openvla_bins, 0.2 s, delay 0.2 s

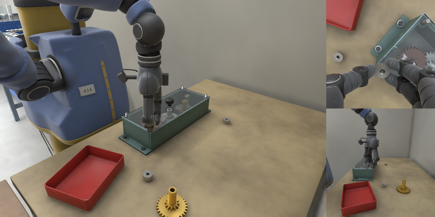R -36 41 668, -1 88 48, 7 -48 88, 17, tips 0 -20 176, 15 19 178, -15 19 178. Base. Camera 1283, 0 -88 -48

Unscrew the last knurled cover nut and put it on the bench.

129 128 128 129 62 92 3 128 128 128 128 128 128 128 128 128 128 128 128
